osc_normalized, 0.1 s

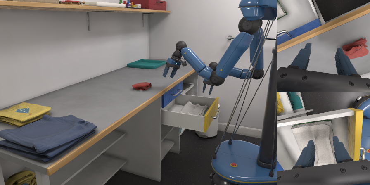R 376 -202 682, 18 0 -98, -98 -1 -18, 44. L 574 186 887, 38 6 -93, 49 83 25, 59. Base. Camera -25 1768 1273, 45 -85 -29, -89 -46 -2

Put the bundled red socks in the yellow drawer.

[0.000, 0.000, 0.000, 0.000, 0.000, 0.000, 0.06, 0.112, 0.058, -0.007, -0.013, 0.017, 0.104, -0.26, 0.000, 0.000, 0.000]
